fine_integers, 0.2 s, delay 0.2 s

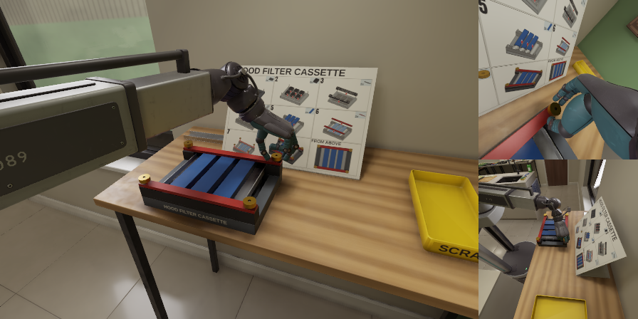R 634 -390 85, 1 1 -100, 14 -99 0, 33, tips 15 24 122, 24 71 123, 6 72 123, -9 32 79, -18 32 70. Base. Camera 32 -383 425, 85 13 -50, 12 -99 -6
63415,-39009,8544,-31286,-2153,-190,3292,1472,2366,12167,2385,7144,12295,619,7172,12316,-886,3155,7860,-1816,3200,6990,0,0,0

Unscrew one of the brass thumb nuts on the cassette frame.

63584,-38987,8557,-29363,11293,-157,2786,1472,2765,12167,2385,6744,12295,619,6672,12316,-913,3073,7774,-1790,3211,7066,-8,-10,1
